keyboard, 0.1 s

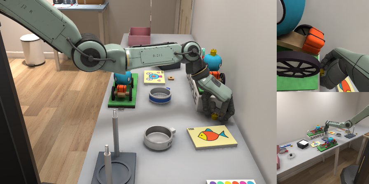R 291 537 785, 0 100 0, 89 0 -45, 32, tips 19 31 148, 31 81 150, 9 82 150, -13 48 80. Base. Camera 558, 0 49 87, 100 0 0

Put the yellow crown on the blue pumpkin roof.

> x2 thumb 0 2 0 index 0 -3 0 middle 0 -3 0
